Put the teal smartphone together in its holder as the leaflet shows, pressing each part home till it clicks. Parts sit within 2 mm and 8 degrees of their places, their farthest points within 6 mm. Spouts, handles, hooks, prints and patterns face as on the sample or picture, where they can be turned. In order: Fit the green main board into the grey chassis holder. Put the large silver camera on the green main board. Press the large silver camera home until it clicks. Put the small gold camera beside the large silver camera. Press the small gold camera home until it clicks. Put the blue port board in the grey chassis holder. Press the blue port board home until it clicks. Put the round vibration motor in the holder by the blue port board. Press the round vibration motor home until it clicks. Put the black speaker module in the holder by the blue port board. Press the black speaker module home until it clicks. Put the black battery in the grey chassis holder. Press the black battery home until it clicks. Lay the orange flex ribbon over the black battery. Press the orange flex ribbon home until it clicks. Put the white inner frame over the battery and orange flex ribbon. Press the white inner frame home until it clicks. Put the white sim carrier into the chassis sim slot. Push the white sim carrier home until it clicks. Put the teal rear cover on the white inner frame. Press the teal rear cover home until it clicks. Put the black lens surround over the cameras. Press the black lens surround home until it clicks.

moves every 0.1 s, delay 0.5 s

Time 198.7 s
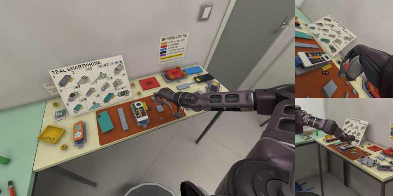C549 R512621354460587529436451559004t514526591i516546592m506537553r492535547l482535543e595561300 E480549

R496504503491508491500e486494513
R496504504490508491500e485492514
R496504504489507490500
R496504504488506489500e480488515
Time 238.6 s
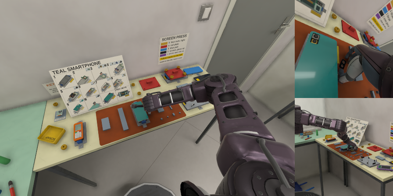C549 R504646359500600500516500599023t513514590i514564591m505537562r492534556l482533550e559571323 E480549

Rt500503500i500496501
Rt500500499i500499500
Rt500501499i500498499m500500498r500500498l500500498
Rt500502499i500496499m500500497
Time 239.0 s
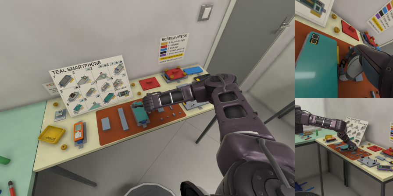C549 R504646359500600501516499599016t514519590i514560591m505537562r492534556l482533550e559571323 E480549

Rt500503500r500500497l501500498
Rm500500497l501500498
hold
Rm500500498r500500498
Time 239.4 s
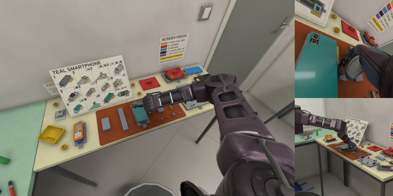C549 R504646359500600501516499599014t514520591i514557592m505537562r492534556l482533550e559571323 E480549

hold
R500499498
R500496498m500500499r500501499l500501499
R499489499
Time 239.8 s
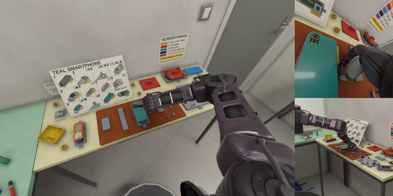C549 R504646359500600500516500599014t514520591i514557591m505537559r492534553l483533547e559571323 E480549

R499480499e503486502
R495474499500497500500
R488471499500492500500
R476477500500484500500
R462488501500476500500
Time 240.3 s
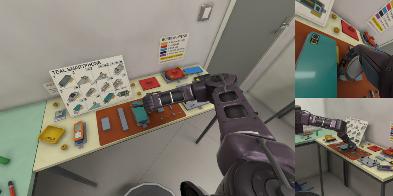C549 R504644358500600500516500599014t514520591i514557592m505537557r492535551l482534546e559570323 E480549

R456497501500472499500
R458501501500473499500e478497506
R469503500500479500500e484498504
R482507500500488501500e490501502
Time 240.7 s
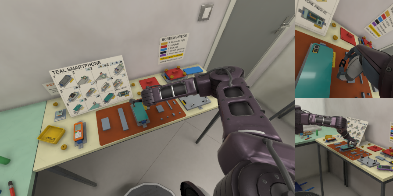C549 R500635358500600500508500600014t514520591i514557592m505537557r492535551l482534546e560564323 E480549

R493508499500495501500e497504500
hold
hold
hold
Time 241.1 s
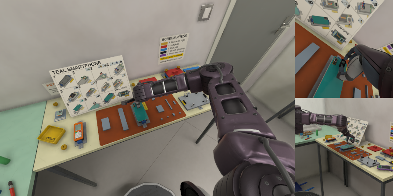C549 R483634359501600500468500595014t514520591i514557592m505537557r492535551l482534546e551562326 E480549

hold
hold
R499502499
R499505499500499500500
